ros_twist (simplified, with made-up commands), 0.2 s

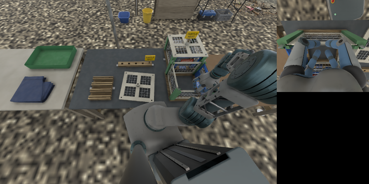R 147 -377 943, 0 0 -100, 90 43 0, 28, tips 0 -24 157, 24 0 158, 0 23 157, -24 0 158. Base. Camera -2 142 1534, 41 -15 -90, -34 -94 0

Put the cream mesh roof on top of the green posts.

twist: {linear: {x: 0.126, y: 0.101, z: 0.095}, angular: {x: 0.03, y: -0.02, z: -0.03}}
gripper: {position: 0.047}
thumb: {thumb_x: 0.000, thumb_y: -0.055, thumb_z: 0.000}
index: {index_x: 0.056, index_y: 0.000, index_z: 0.000}
middle: {middle_x: 0.000, middle_y: 0.052, middle_z: -0.004}
ring: {ring_x: -0.053, ring_y: 0.000, ring_z: -0.001}
cmd_vel: {linear: {x: 0.000, y: 0.000}, angular: {z: 0.00}}
